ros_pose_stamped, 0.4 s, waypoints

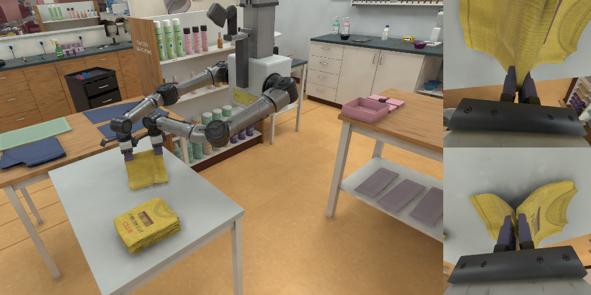R 711 -141 116, 0 0 -100, -27 -96 0, 9. L 573 -100 114, 1 0 -100, -28 -96 0, 9. Base. Camera 989 1085 831, -48 -71 -51, -81 58 -5
right_pose: {position: {x: 0.7112, y: -0.1409, z: 0.1159}, orientation: {x: -0.990, y: 0.139, z: -0.002, w: 0.002}}
right_gripper: {position: 0.0091}
left_pose: {position: {x: 0.5735, y: -0.1004, z: 0.1136}, orientation: {x: -0.990, y: 0.139, z: -0.003, w: 0.001}}
left_gripper: {position: 0.0088}
base: {forward: 0.0000, left: 0.0000, turn_left: 0.000}

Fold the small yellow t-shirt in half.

right_pose: {position: {x: 0.7098, y: -0.1401, z: 0.1517}, orientation: {x: -0.990, y: 0.138, z: -0.001, w: 0.002}}
right_gripper: {position: 0.0045}
left_pose: {position: {x: 0.5721, y: -0.1000, z: 0.1505}, orientation: {x: -0.990, y: 0.139, z: -0.002, w: 0.001}}
left_gripper: {position: 0.0055}
base: {forward: -0.0001, left: 0.0000, turn_left: 0.000}
